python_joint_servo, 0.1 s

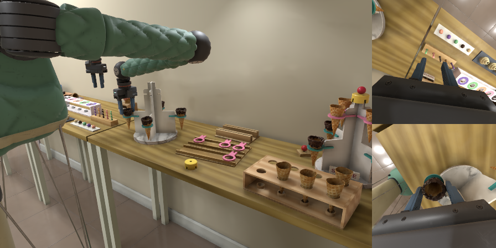R joints 82 3 -104 99 -100 77 8, 583 255 140, -1 -1 -100, 100 0 -1, 57. L joints 107 85 -119 123 -96 78 -117, 567 510 243, -1 0 -100, -42 91 0, 39. Torso joints 857. Base. Camera -132 -1004 555, 62 71 -33, 74 -67 -4
right.servo_j([1.431, 0.055, -1.815, 1.724, -1.747, 1.346, 0.137])
right.gripper.move(0.057)
left.servo_j([1.861, 1.481, -2.084, 2.150, -1.677, 1.370, -2.037])
left.gripper.move(0.039)
torso.move(0.857)
base.move(0.000, 0.000, 0.000)

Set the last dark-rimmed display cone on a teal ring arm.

right.servo_j([1.430, 0.054, -1.815, 1.721, -1.746, 1.346, 0.135])
right.gripper.move(0.070)
